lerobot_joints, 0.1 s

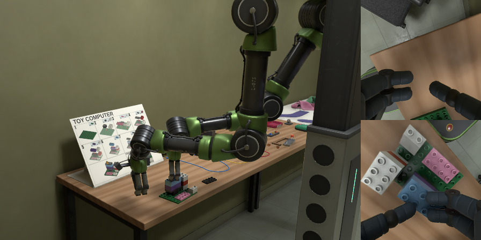R joints -55 23 60 -41 -87 -82, 439 156 70, 2 0 -100, -77 64 -2, 12, tips 0 -15 127, 12 14 129, -12 14 128. L joints 25 -7 98 33 -67 123, 446 330 67, 0 0 -100, 90 -44 0, 19, tips 0 19 129, 12 -18 131, -12 -17 130. Torso joints 738. Base. Camera -494 1161 672, 64 -72 -26, -74 -67 2
{"right_j1.pos": -54.5, "right_j2.pos": 23.3, "right_j3.pos": 59.7, "right_j4.pos": -41.0, "right_j5.pos": -86.8, "right_j6.pos": -81.8, "right_grip.pos": 9, "right_thumb_x.pos": 0.0, "right_thumb_y.pos": -14.6, "right_thumb_z.pos": 126.5, "right_index_x.pos": 11.5, "right_index_y.pos": 14.0, "right_index_z.pos": 129.2, "right_middle_x.pos": -11.5, "right_middle_y.pos": 14.0, "right_middle_z.pos": 127.8, "left_j1.pos": 24.8, "left_j2.pos": -7.1, "left_j3.pos": 97.9, "left_j4.pos": 32.9, "left_j5.pos": -66.7, "left_j6.pos": 122.6, "left_grip.pos": 15, "left_thumb_x.pos": 0.0, "left_thumb_y.pos": 19.0, "left_thumb_z.pos": 129.5, "left_index_x.pos": 11.5, "left_index_y.pos": -17.6, "left_index_z.pos": 130.5, "left_middle_x.pos": -11.5, "left_middle_y.pos": -17.4, "left_middle_z.pos": 130.5, "t1.pos": 737.6, "forward.pos": 0.0, "left.pos": 0.0, "turn_left.pos": 0.0}

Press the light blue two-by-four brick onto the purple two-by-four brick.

{"right_j1.pos": -54.7, "right_j2.pos": 23.5, "right_j3.pos": 59.7, "right_j4.pos": -41.1, "right_j5.pos": -87.6, "right_j6.pos": -82.3, "right_grip.pos": 11, "right_thumb_x.pos": 0.0, "right_thumb_y.pos": -16.5, "right_thumb_z.pos": 126.7, "right_index_x.pos": 11.5, "right_index_y.pos": 15.1, "right_index_z.pos": 129.3, "right_middle_x.pos": -11.5, "right_middle_y.pos": 16.1, "right_middle_z.pos": 127.9, "left_j1.pos": 24.8, "left_j2.pos": -7.1, "left_j3.pos": 98.2, "left_j4.pos": 32.8, "left_j5.pos": -67.0, "left_j6.pos": 122.7, "left_grip.pos": 16, "left_thumb_x.pos": 0.0, "left_thumb_y.pos": 18.8, "left_thumb_z.pos": 129.1, "left_index_x.pos": 11.5, "left_index_y.pos": -17.9, "left_index_z.pos": 130.6, "left_middle_x.pos": -11.5, "left_middle_y.pos": -17.4, "left_middle_z.pos": 130.1, "t1.pos": 736.6, "forward.pos": 0.1, "left.pos": 0.0, "turn_left.pos": 0.0}
